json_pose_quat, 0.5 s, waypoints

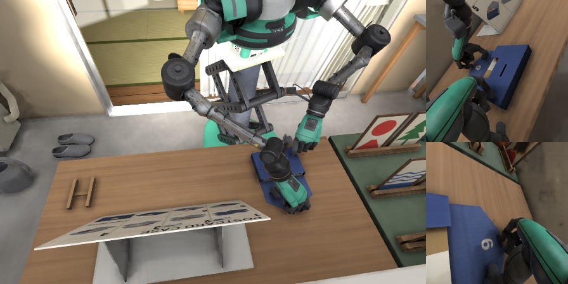R 617 -269 -1, 6 -14 -99, 88 47 -1, 28, tips 16 16 107, 16 75 106, 6 44 75, -10 40 66, -22 39 60. L 467 -111 24, -2 1 -100, -59 81 2, 29, tips 16 -16 107, 16 -78 107, 7 -43 75, -10 -40 66, -22 -39 60. Base. Camera 757 -620 695, -53 30 -79, 48 88 2
{"right": {"position": [0.617, -0.269, -0.001], "rotation": [0.059, 0.513, 0.855, -0.044], "gripper": 0.028, "thumb": [0.016, 0.016, 0.107], "index": [0.016, 0.075, 0.106], "middle": [0.006, 0.044, 0.075], "ring": [-0.010, 0.040, 0.066], "little": [-0.022, 0.039, 0.060]}, "left": {"position": [0.467, -0.111, 0.024], "rotation": [0.008, 0.311, -0.950, -0.009], "gripper": 0.029, "thumb": [0.016, -0.016, 0.107], "index": [0.016, -0.078, 0.107], "middle": [0.007, -0.043, 0.075], "ring": [-0.010, -0.040, 0.066], "little": [-0.022, -0.039, 0.060]}, "base": [0.000, 0.000, 0.000]}

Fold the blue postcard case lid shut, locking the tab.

{"right": {"position": [0.626, -0.270, 0.002], "rotation": [0.048, 0.512, 0.856, -0.062], "gripper": 0.029, "index": [0.016, 0.079, 0.108], "middle": [0.006, 0.044, 0.074], "little": [-0.021, 0.039, 0.060]}, "left": {"position": [0.466, -0.110, 0.019], "rotation": [0.011, 0.310, -0.950, -0.016], "gripper": 0.031, "thumb": [0.016, -0.016, 0.106], "index": [0.015, -0.081, 0.110], "middle": [0.007, -0.043, 0.074], "little": [-0.021, -0.039, 0.060]}}
